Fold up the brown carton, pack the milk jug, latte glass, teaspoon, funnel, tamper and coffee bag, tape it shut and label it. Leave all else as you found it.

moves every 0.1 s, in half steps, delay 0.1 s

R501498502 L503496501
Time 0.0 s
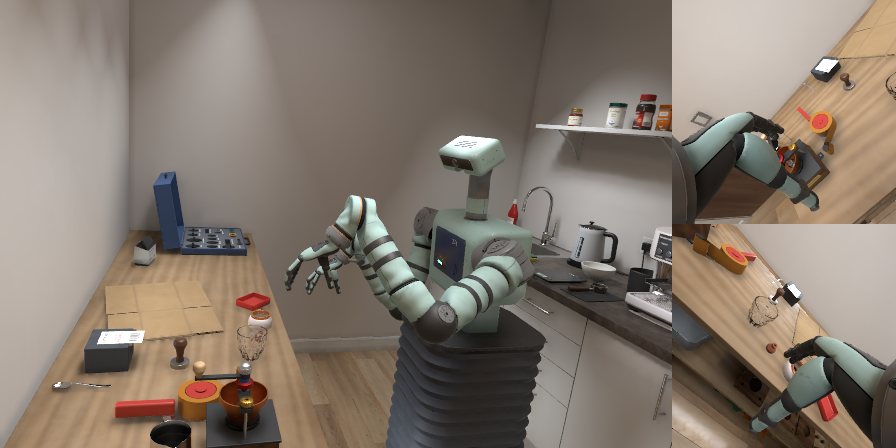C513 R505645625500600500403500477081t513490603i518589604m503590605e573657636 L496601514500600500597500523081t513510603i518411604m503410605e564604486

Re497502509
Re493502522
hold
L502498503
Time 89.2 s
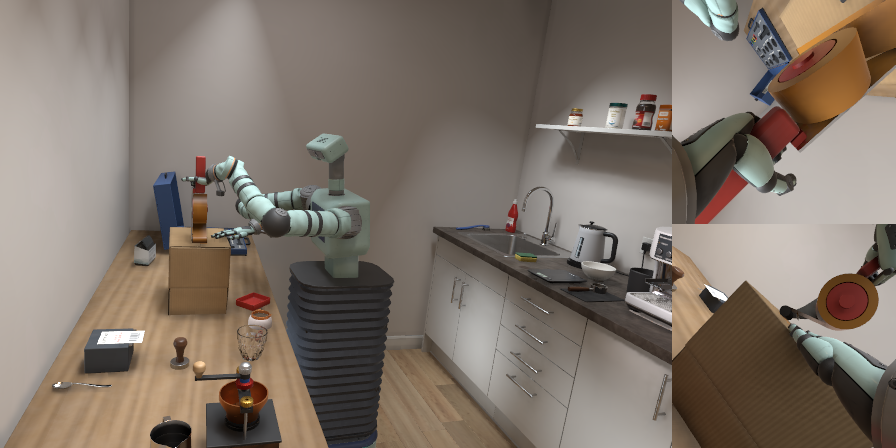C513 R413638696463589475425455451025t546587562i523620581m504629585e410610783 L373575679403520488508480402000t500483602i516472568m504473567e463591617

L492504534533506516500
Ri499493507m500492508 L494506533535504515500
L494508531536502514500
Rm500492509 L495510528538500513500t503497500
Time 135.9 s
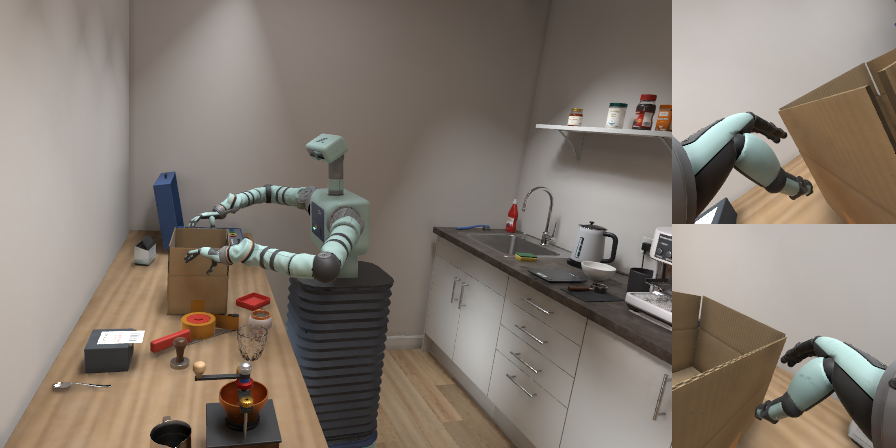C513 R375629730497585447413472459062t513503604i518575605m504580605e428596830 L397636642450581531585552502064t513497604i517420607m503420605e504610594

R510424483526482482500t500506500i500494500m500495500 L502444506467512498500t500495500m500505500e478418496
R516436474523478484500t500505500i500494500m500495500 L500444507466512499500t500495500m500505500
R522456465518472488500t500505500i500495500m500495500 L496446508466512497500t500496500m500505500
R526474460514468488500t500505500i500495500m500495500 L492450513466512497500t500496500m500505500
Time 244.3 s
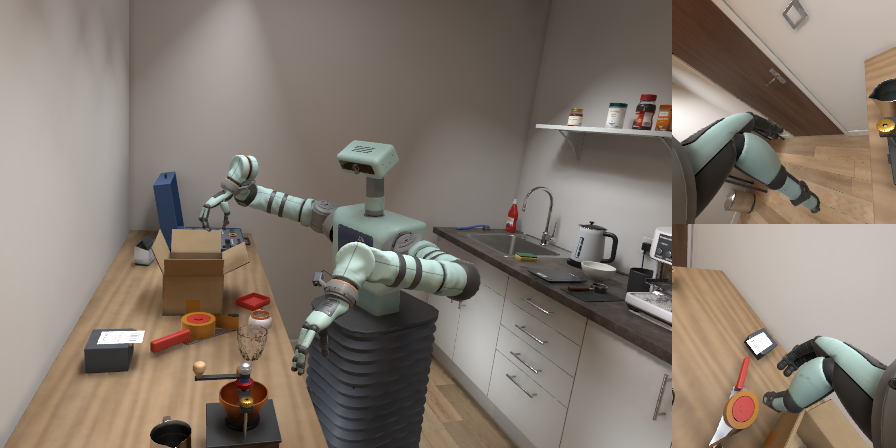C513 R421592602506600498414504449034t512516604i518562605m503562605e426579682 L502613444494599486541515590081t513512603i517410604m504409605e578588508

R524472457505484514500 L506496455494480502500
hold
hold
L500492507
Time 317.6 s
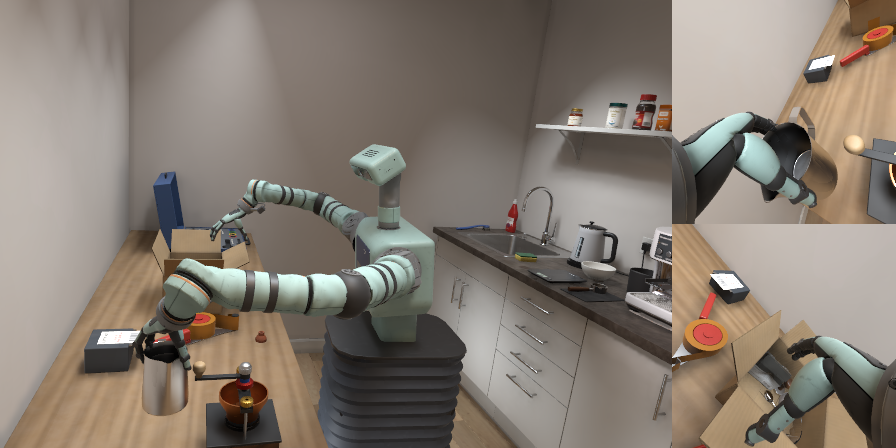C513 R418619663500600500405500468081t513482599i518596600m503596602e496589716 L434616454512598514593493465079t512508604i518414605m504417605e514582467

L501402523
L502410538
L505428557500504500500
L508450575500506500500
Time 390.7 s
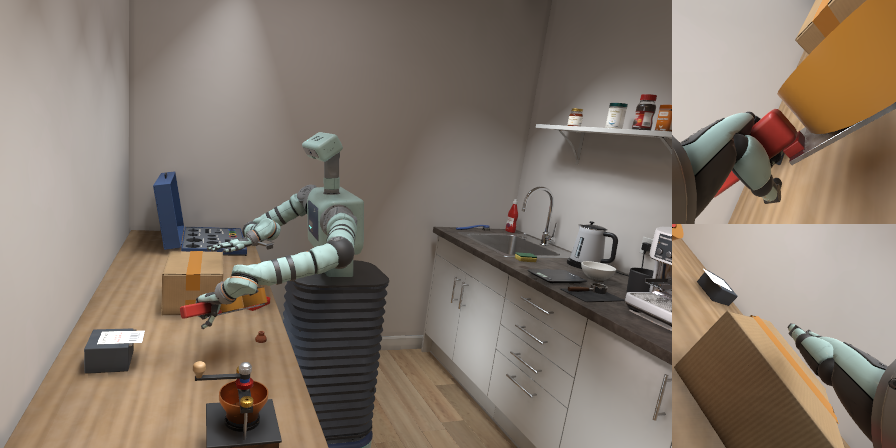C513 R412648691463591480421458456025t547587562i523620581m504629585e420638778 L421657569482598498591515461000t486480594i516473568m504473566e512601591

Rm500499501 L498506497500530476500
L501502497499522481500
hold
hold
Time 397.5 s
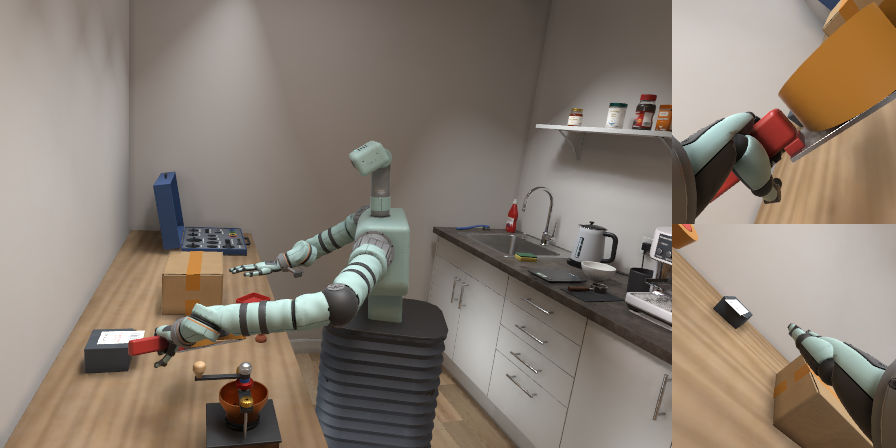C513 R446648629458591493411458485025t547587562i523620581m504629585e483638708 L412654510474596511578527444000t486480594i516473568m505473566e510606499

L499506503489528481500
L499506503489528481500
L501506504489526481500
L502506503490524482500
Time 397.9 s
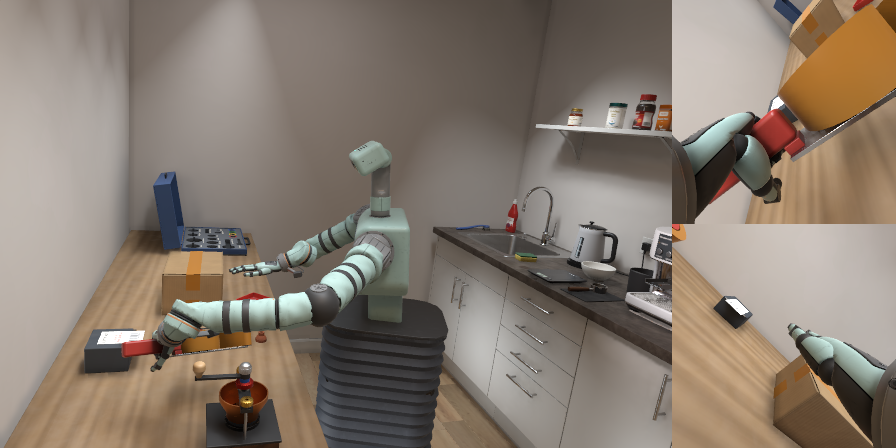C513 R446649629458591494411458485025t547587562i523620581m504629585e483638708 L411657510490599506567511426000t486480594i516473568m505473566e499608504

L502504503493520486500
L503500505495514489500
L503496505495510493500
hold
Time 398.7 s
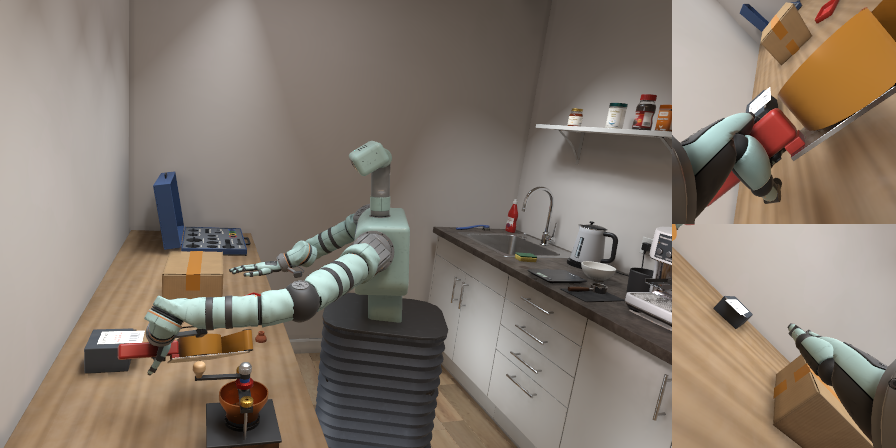C513 R446648629458591493411458485025t547587562i523620581m504629585e483638708 L411660510500600500556500417000t486480594i516473568m505473566e492609509

L511532498
L514564493
L513570494
L509562499
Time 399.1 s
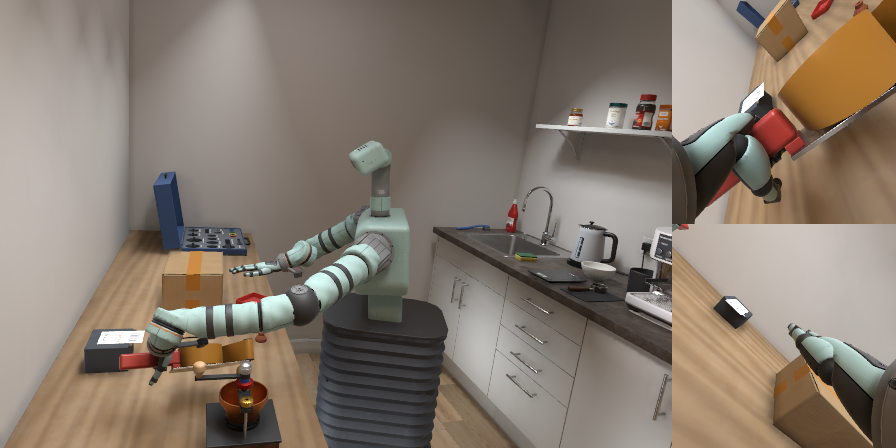C513 R446649629458591493411458485025t547587562i523620581m504629585e483638708 L413670509500600500555500417000t486480594i516473568m505473566e491615511

L506546501
L505532504
L503526505
L504522502
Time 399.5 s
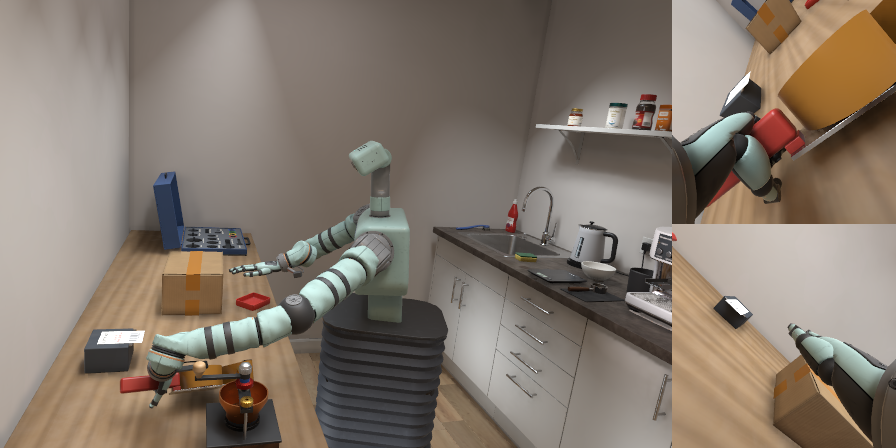C513 R446648629458591493411458485025t547587562i523620581m504629585e483638708 L413682509500600500555500417000t486480594i516473568m505473566e489620515

L505510504
hold
hold
hold
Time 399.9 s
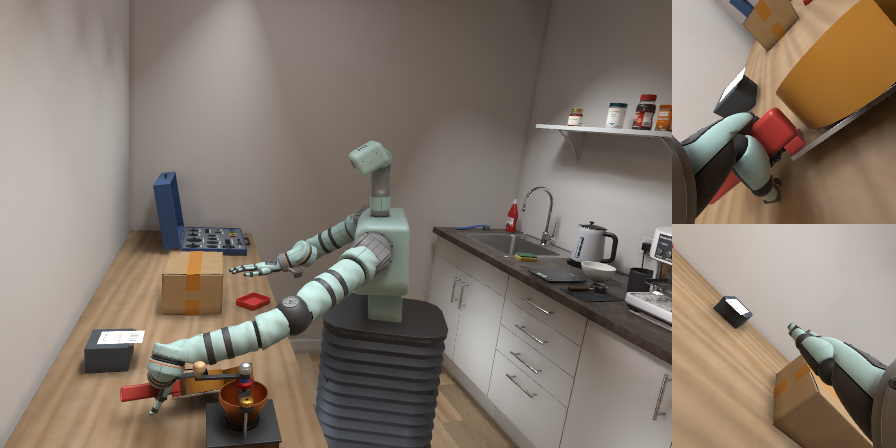C513 R446648629458591493411458485025t547587562i523620581m504629585e483638708 L413684509501600501555500417000t486480594i516472568m505473566e488621516

L504498502498500501500i500500496m500500496
Li500500498m500500498
Li500499500m500499500
L502494503t500502500i500499500
Lt499503500i500499500m500498499
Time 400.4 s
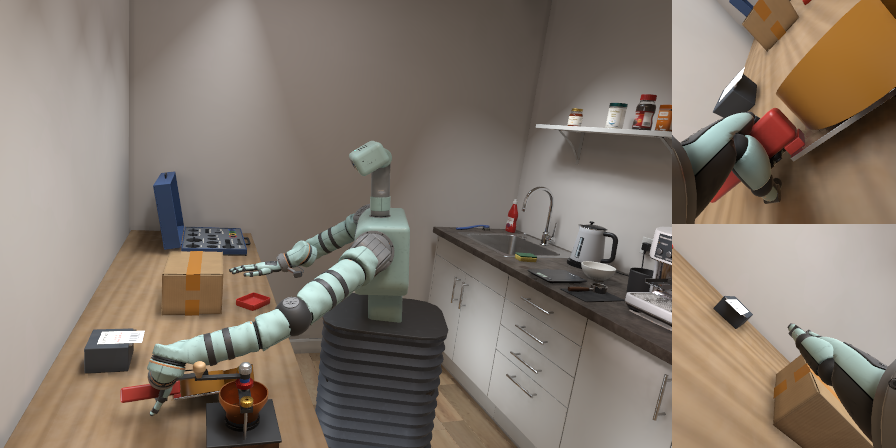C513 R446648629458591493411458485025t547587562i523620581m504629585e483638708 L414685509500600500555500417000t486480594i516472570m505473568e488621516

Lt499503500i500499499m500498499
Lt506509505i501490517m500490515
Lt514515508i502467532m499470529
Lt519515508i502454530m499457530
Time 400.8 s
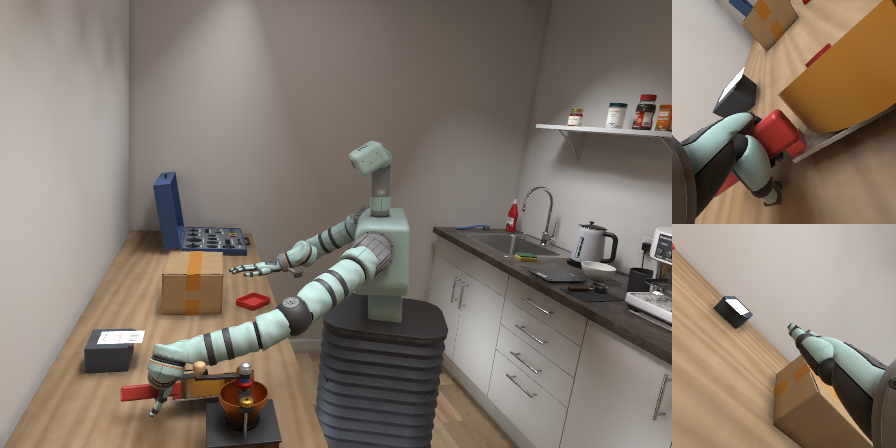C513 R446648629458591493411458485025t547587562i523620581m504629585e483638708 L413685509500600500555500417002t486484595i517469575m505469573e488621516

Lt515509505i500449513m499450519
Lt513503503i500474503m501454504
Lt509499501i500497500m501467497
Li500508501m500503500
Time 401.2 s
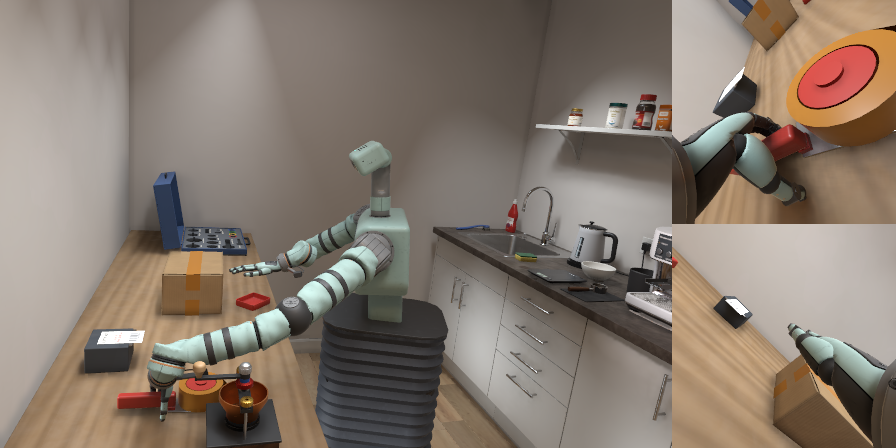C513 R446648629458591493411458485025t547587562i523620581m504629585e483638708 L413685509500600500555500417071t506499604i518416604m504414605e488621516

Lt503499500m500519502
Lm499521502
hold
hold
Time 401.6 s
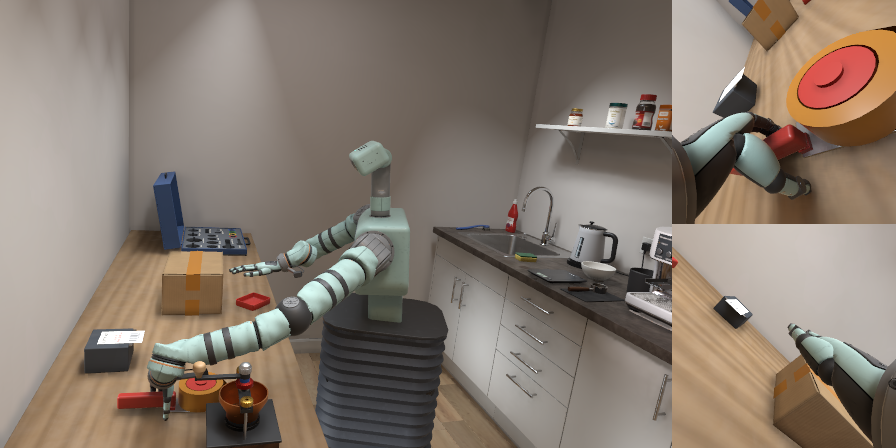C513 R446648629458591493411458485025t547587562i523620581m504629585e483638708 L413685509500600500555500417062t512497604i518424605m504422605e488621516

hold
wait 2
L505494504
L505494507
hold
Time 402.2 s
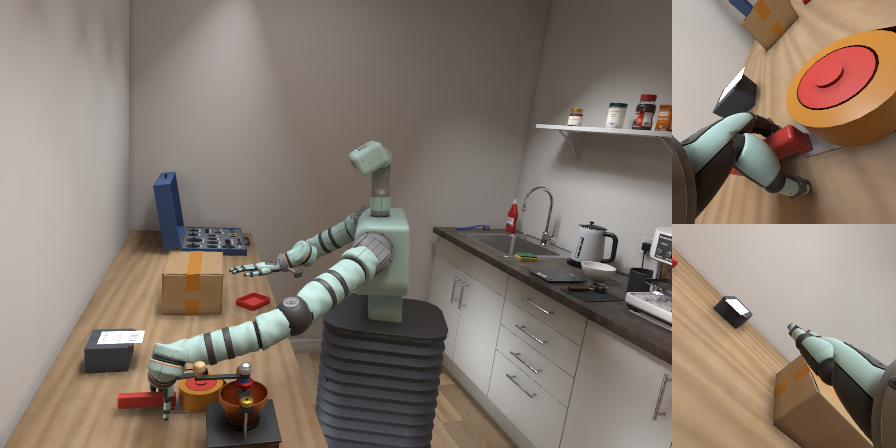C513 R446648629458591493411458485025t547587562i523620581m504629585e483638708 L414685509500600500555500417061t512497604i518424605m503424605e488621515

L505496504
hold
hold
L503468501
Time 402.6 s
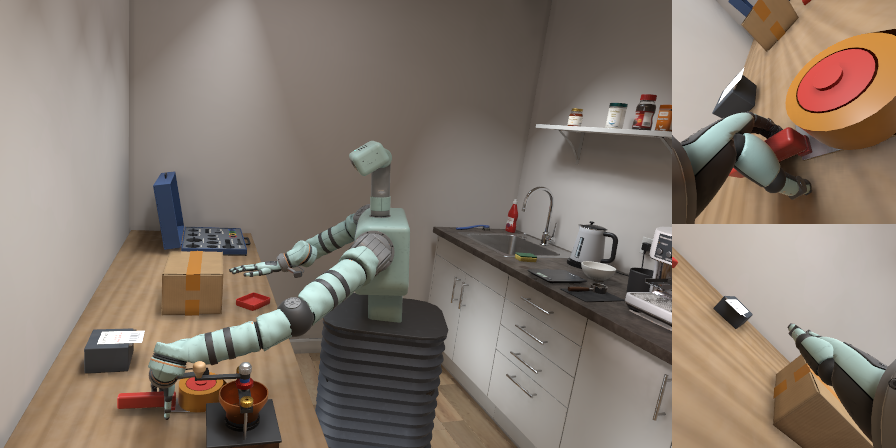C513 R446648629458591493411458485025t547587562i523620581m504629585e483638708 L414685510500600500555500417061t512497604i518424605m503424605e489621515

L503438501e513466477
L503424505
L505418511
L506414523496492498500
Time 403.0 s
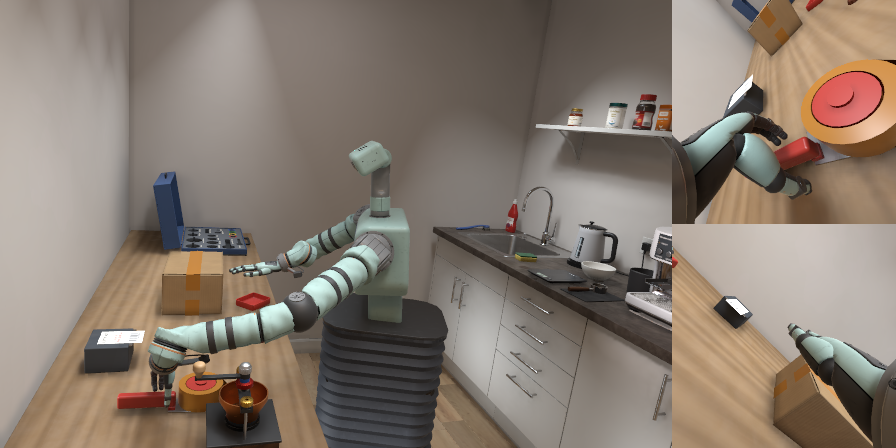C513 R446648629458591493411458485025t547587562i523620581m504629585e483638708 L414672510500600500556500417061t512497604i518424605m503424605e493613509

L509414538493482493500
L511418551493474493500
L511422563491470494500
L514426566492468496500
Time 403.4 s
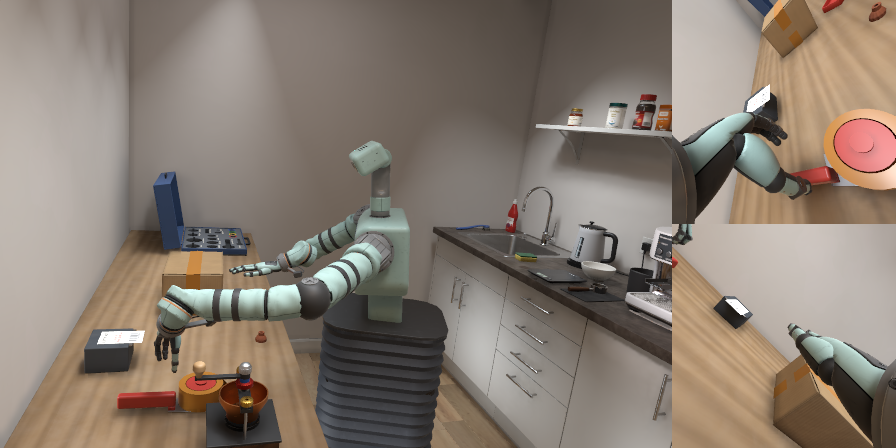C513 R446648629458591493411458485025t547587562i523620581m504629585e483638708 L415654519505600494568492427061t512497604i518424605m503424605e500600503

L514426566494466499500
L512424567498466504500
L514424566501466504500
L515424565503466505500
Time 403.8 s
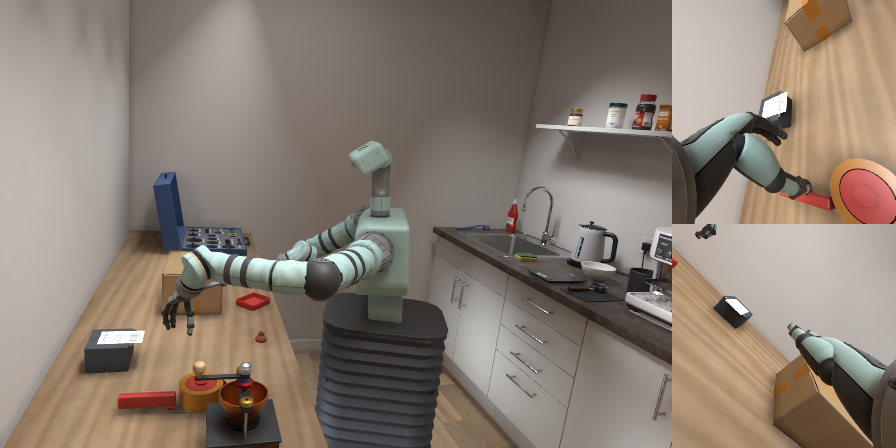C513 R446649629458591494411458485025t547587562i523620581m504629585e483638708 L417638533506599491584490447061t512497604i518424605m503424605e503588502

L515424565507466507500
L515424567511468509500
L513428561511470509500
L509454538509482506500
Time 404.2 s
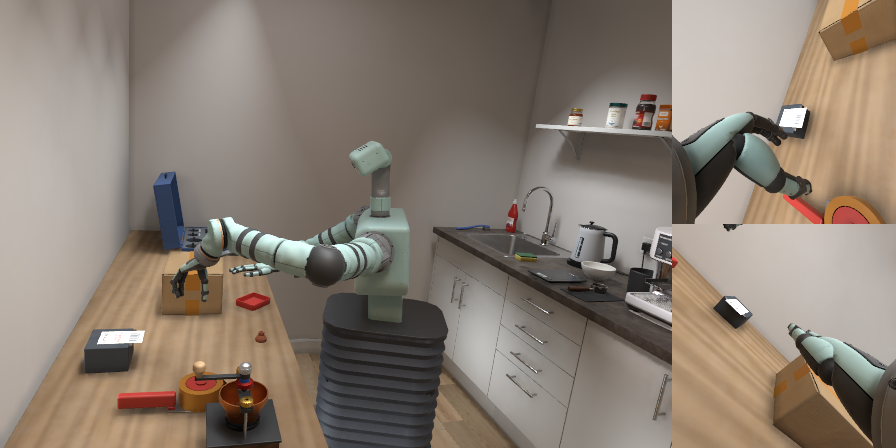C513 R446648629458591494411458485025t547587562i523620581m504629585e483638708 L420624546503600496594496467061t512497604i518424605m503424605e504583502

L505484514504494502500
hold
hold
hold
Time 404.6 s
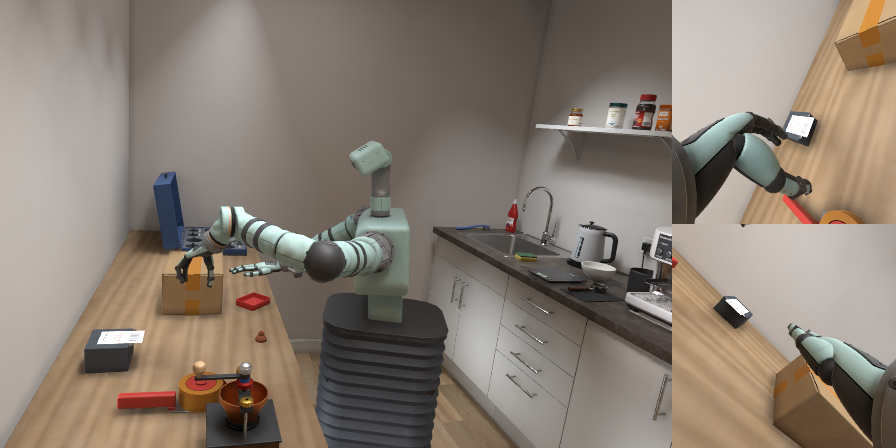C513 R446649629458591494411458485025t547587562i523620581m504629585e483638708 L420618551500600500597500475061t512497604i518424605m503424605e503582503

hold
B501502504
B503506517
B506512533
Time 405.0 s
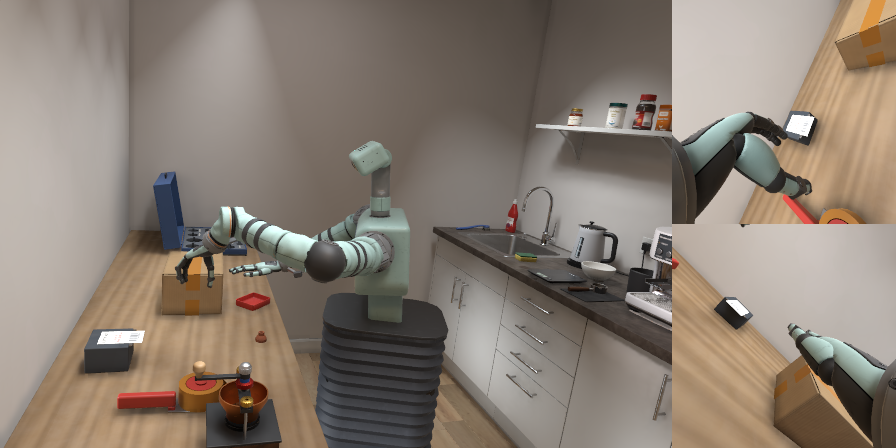C513 R446648626458591492411458483025t547587562i523620581m504629585e481638705 L422618547500600499597500477061t512497604i518424605m503424605e506582500

L501500494 B509518548
B511522558
B512524563
B512524563
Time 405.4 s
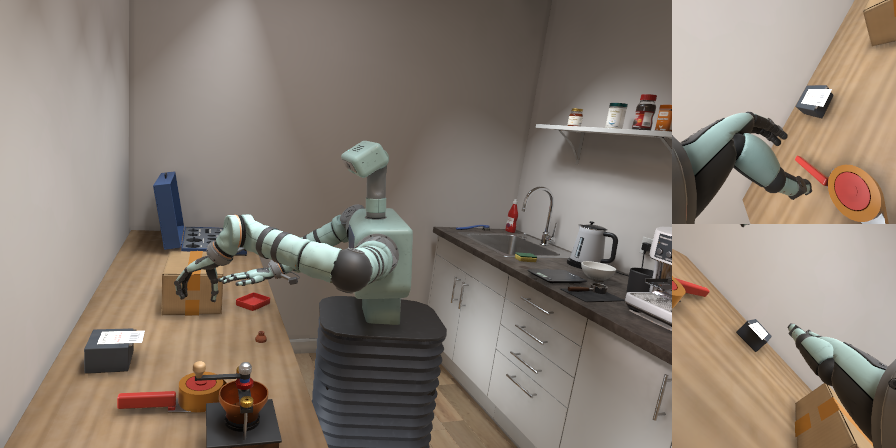C513 R442649599460591486415458468025t547587562i523620581m504629585e464638683 L432619517500600500600500494061t512497604i518424605m503424605e523582485

B510522558
B508517546
B506512532
B503506515
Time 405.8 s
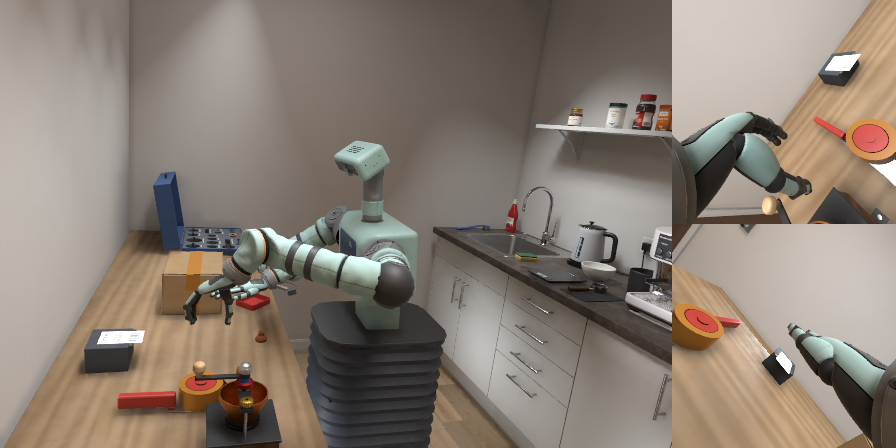C513 R444648575463591480421458456025t547587562i523620581m504629585e453638662 L446619492500600500600500508061t512497604i518424605m503424605e540582475

hold
hold
hold
hold
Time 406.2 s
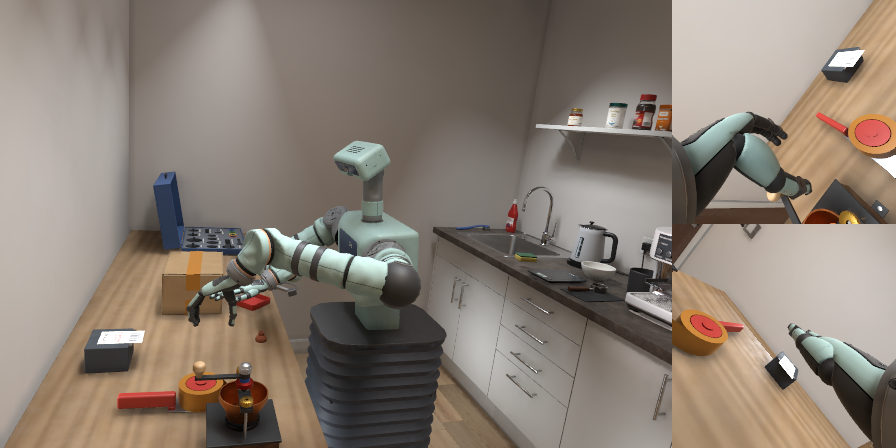C513 R444648575463591480421458456025t547587562i523620581m504629585e452638662 L446618493500600500600500509061t512497604i518424605m503424605e541582475

hold
Rt501500500i500500501
Rt513489507i499495506m500496504
Rt519466522i497483516m500488511
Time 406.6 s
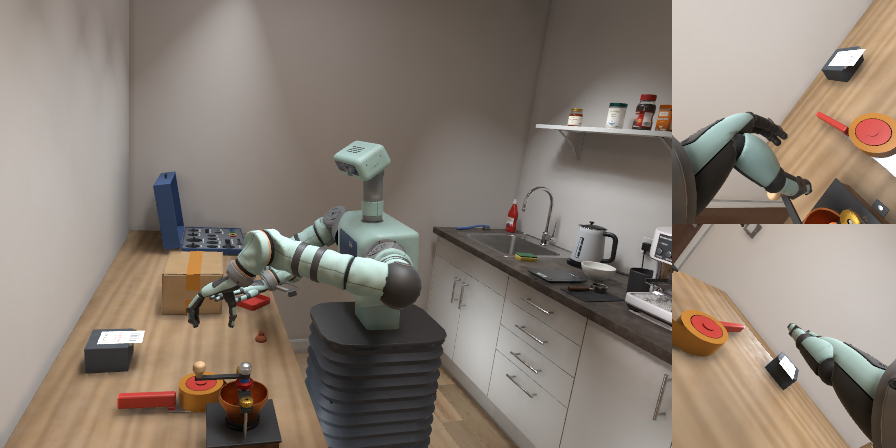C513 R444648574463591480421458456026t550585563i522619583m504628586e452638661 L446619492500600500600500509061t512497604i518424605m503424605e541582475

Rt505441536i496476519m500479515
Rt473425536i496476515m500472514
Rt453434522i498485508m500475508
Rt460458507i499491504m500483504
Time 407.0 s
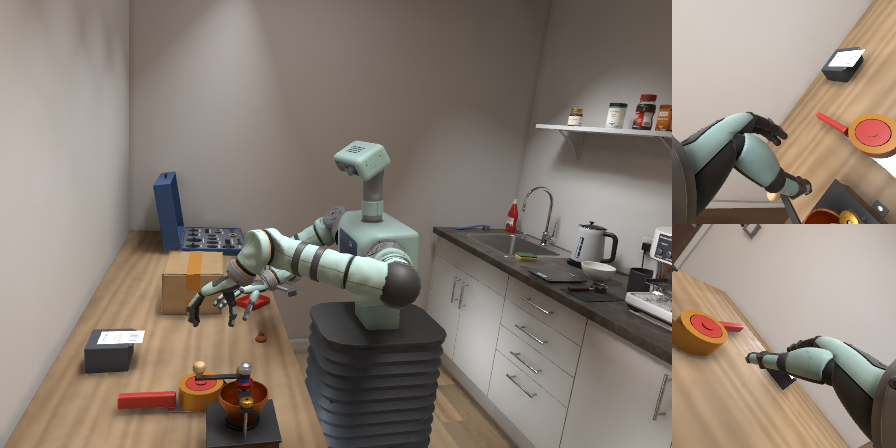C513 R444648575463591480421458456072t539511605i518593602m504599603e452638661 L446618492500600500600500509061t512497604i518424605m503424605e541582475

Rt476483500m500491502
Rt489490497
Rt494494498
R487498502498502504500t497504500i500492501m500495500
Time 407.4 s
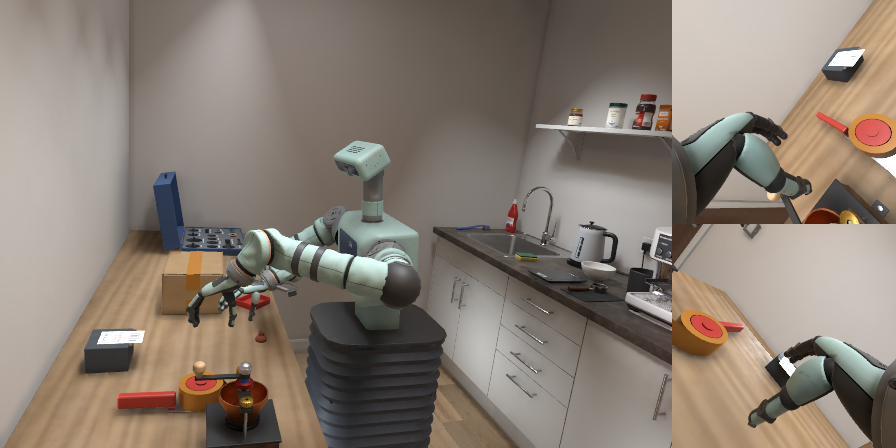C513 R444648575463591480421458456081t514491604i518589604m504590605e452638661 L446618492500600500600500509061t512497604i518424605m503424605e541582475

R448504499495506511500t498512501i500487501m500490500
R417508496492510517500t499515501i500486501m500488500e479466515
R406508497490512521500t500512500i500488500m500488500e478464510
R406508497491512523500t500510500i500488500m500488500e483472504
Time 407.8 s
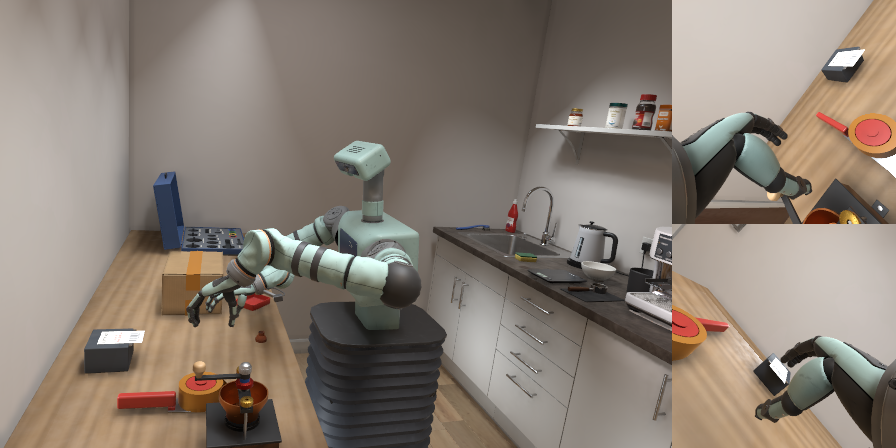C513 R427650573451585478424447464058t513505605i518573606m504577605e449633664 L446618492500600500600500509061t512497604i518424605m503424605e541582475

R407508496491512523500t500512500i500489500m500488500e488478496
R407508496490512521500t500510500i500495500m500488500e490480490
R407508496490510521500t500504500i500495500m500495500e493484483
R410508496490510521500t500503500m500495500e496490476
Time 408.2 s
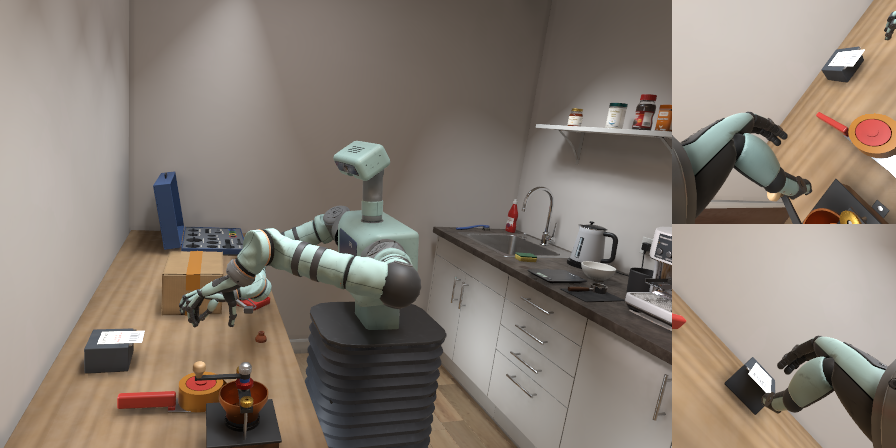C513 R406653571436574478431433474035t513516605i518564606m504564605e447628662 L446618492500600500600500509061t512497604i518424605m503424605e541582475

R420506497491510518500t500503499i500496499m500499499e497492471
R437506497493508515500t500501500i500499500m500499500
R456502499495506511500t500503500i500497500m500499500
R476500500497502507500t501509498i500494499m500497500
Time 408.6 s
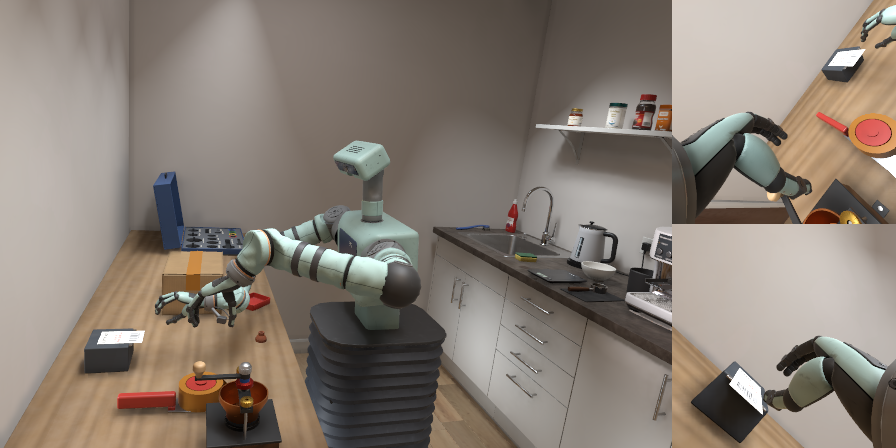C513 R391654570427565479437424482031t513518605i518560605m504563605e446627656 L446619492500600500600500509061t512497604i518424605m503424605e541582475

Rt500501500i500499500m499500500
Rt500497500i500502500m500499500
hold
Rt500497500
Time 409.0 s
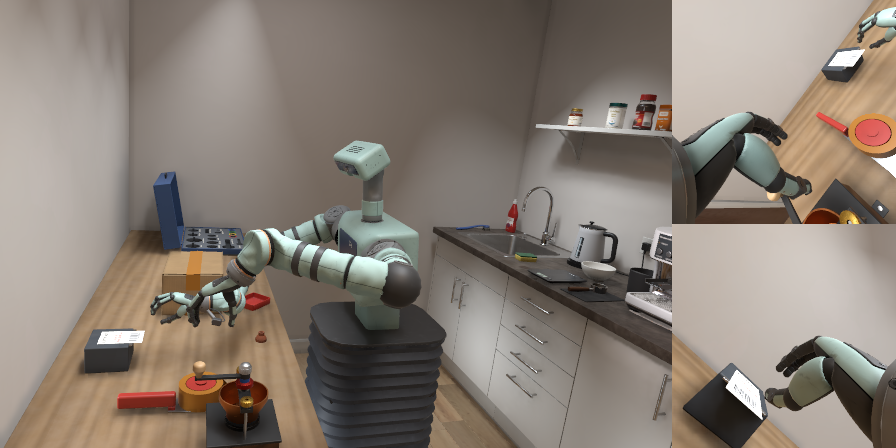C513 R390654570426564479438423482029t513519604i518560605m504561605e446627656 L446618492500600500600500509061t512497604i518424605m503424605e541582475

R494512502499502506500i500501500
R482550498495502521500
R475570495492500527500e528538449
R472558495495500521500e523524445
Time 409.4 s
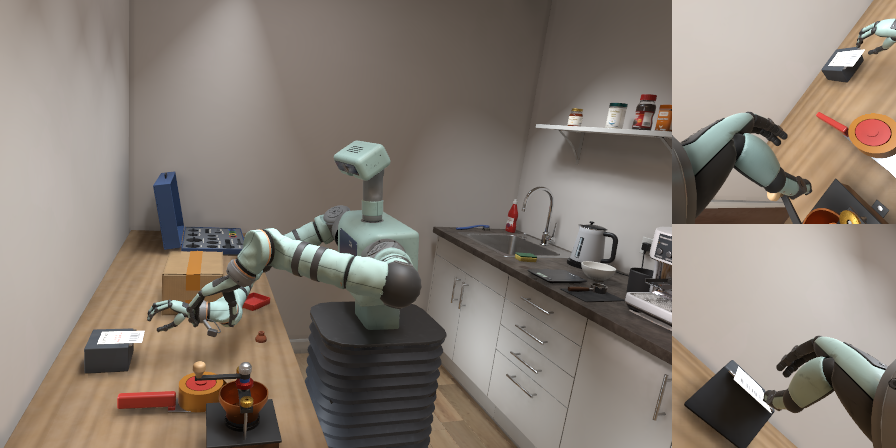C513 R385664569419554477448416486030t513518604i518560605m504561605e450633650 L446618492500600500600500509061t512497604i518424605m503424605e541582475

R471536493497500509500
R471518493
R476504497
R488498501500500500500
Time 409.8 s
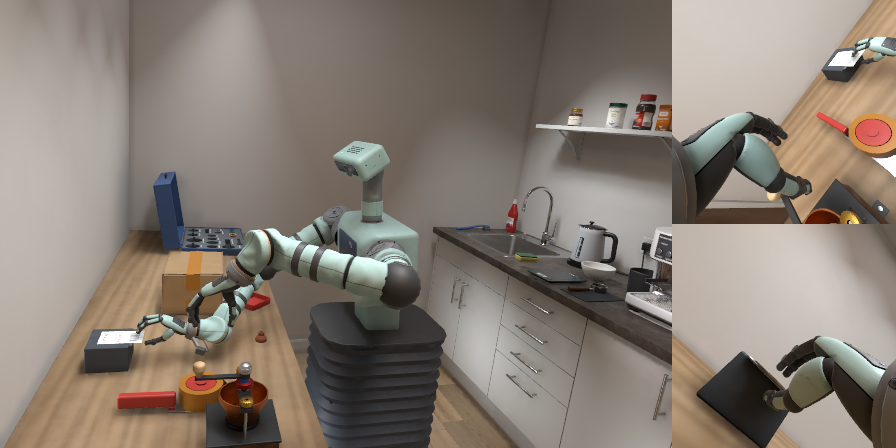C513 R379670567417550477452413487030t513518604i518560605m504561605e453634641 L446618492500600500600500509061t512497604i518424605m503424605e541582475

hold
hold
Rt500501500i500499500m500499500
Rt500504500i500496500m500496500
Rm500496500
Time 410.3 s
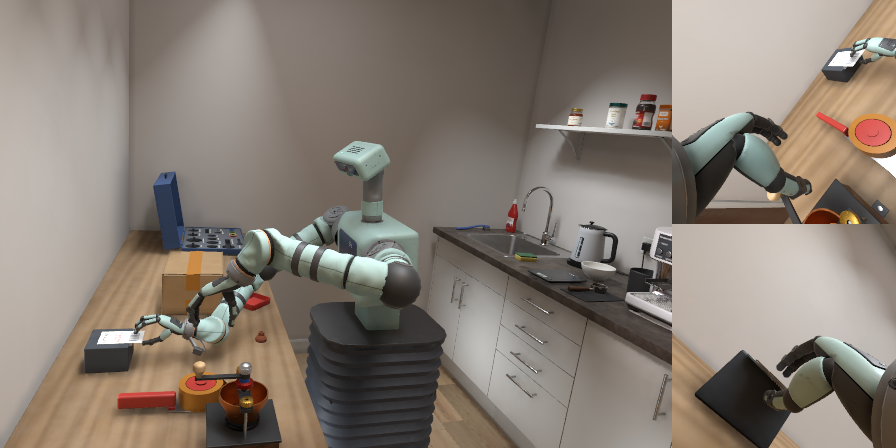C513 R378670567417550477452413487028t513519604i518559605m504559605e453634641 L446618492500600500600500509061t512497604i518424605m503424605e541582475

Rt500504500i500496500m500495500
Rt500503500i500496500m500495500
Rt500503500i500496500m500495500
Rt500503500i500496500m500495500
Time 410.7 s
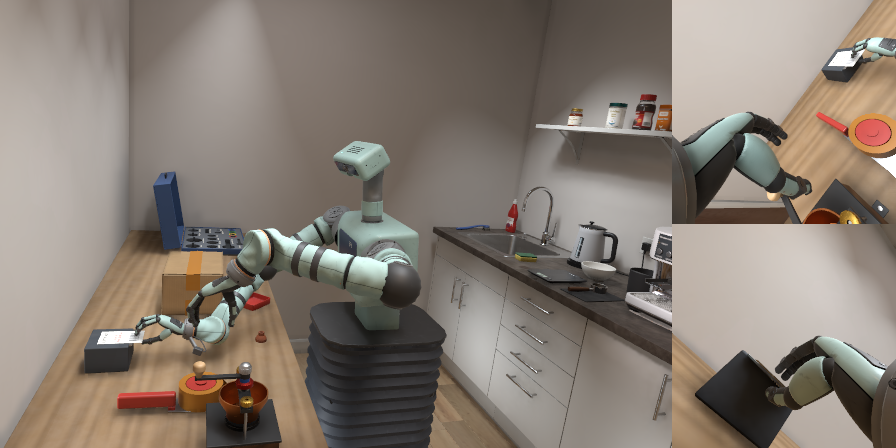C513 R378670567417550477452413487018t513523604i518554605m504553605e453634641 L446618492500600500600500509061t512497604i518424605m503424605e541582475

Rt500503500i500496500m500495500
Rt500504500i500496500m500495500
Ri500495500m500495500
Rt500504500i500495500m500495500
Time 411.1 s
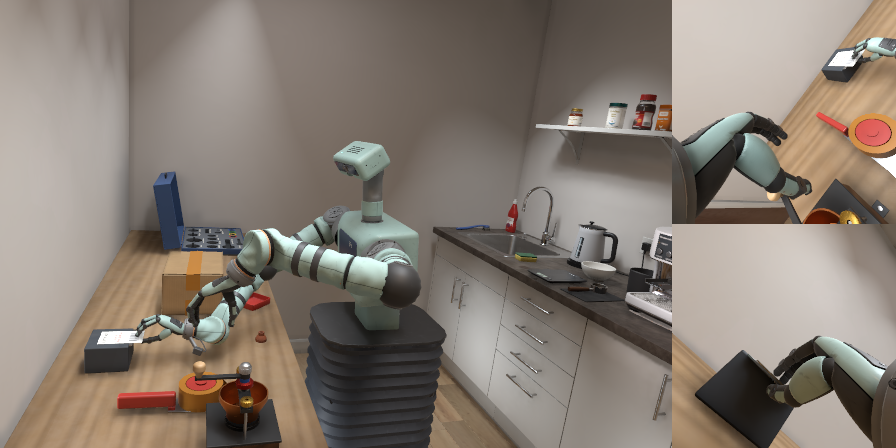C513 R378670567417550477452413487010t513526604i518550605m504548605e453634641 L446618492500600500600500509061t512497604i518424605m503424605e541582475

Rt499504500i500495500m499500500
Rt499504500i500495500m500501499
Rt500504500i500499500
Rt500504500i500500499
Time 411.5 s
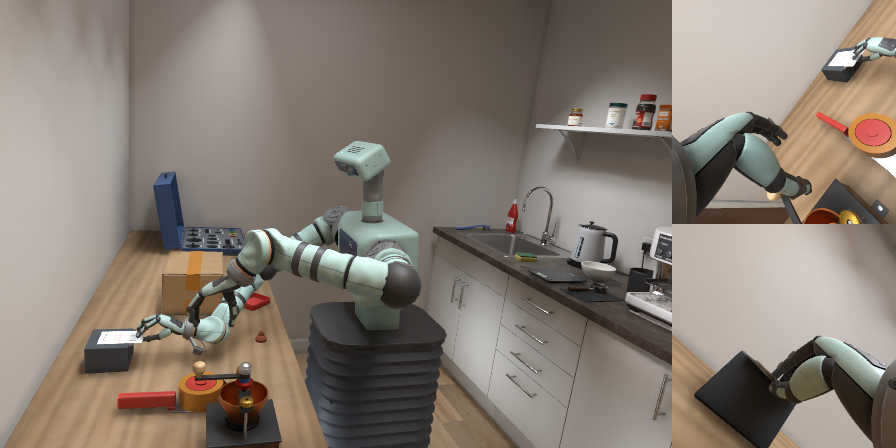C513 R378669567417550477452413487003t513531604i518546606m504548605e453634641 L446618492500600500600500509061t512497604i518424605m503424605e541582475

R511494505t500504500
R526486509t500505500
R532480512t501507497i499492498m500498499
R534478511t502517492i499485495m500494498
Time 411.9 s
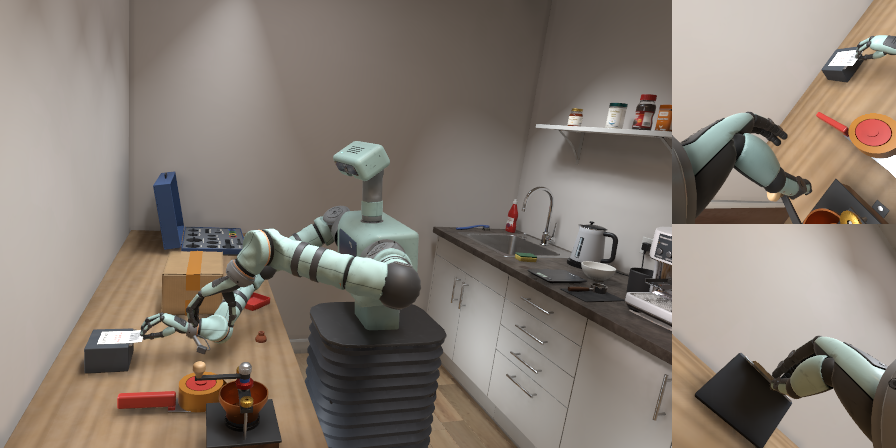C513 R383667568417550477451414487000t513536604i518546605m504548605e452634646 L446619492500600500600500509061t512497604i518424605m503424605e541582475

R537470511t504525486i498480491m500490496
R535460512e490492531
R532452512502500499500t504521488e486484529
R527442508501500494500t505519489
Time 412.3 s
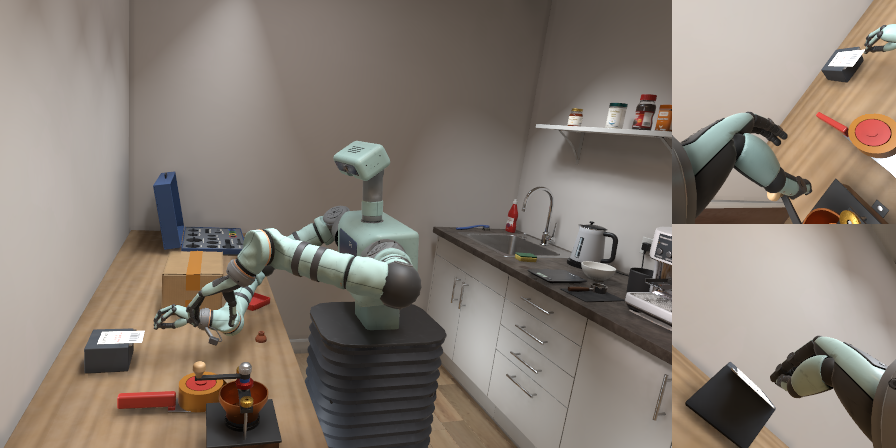C513 R389661570417551477451414486000t511542601i518540604m503544604e451634652 L446618492500600500600500509061t512497604i518424605m503424605e541582475

R516434506503500483500t505519489i498485492
R508430504506500474500t505518490i498486493e476458519
R504450502505500479500t503510495i499492497m500497499e482466510
R501478502503500491500t502503498i501497499m500499500
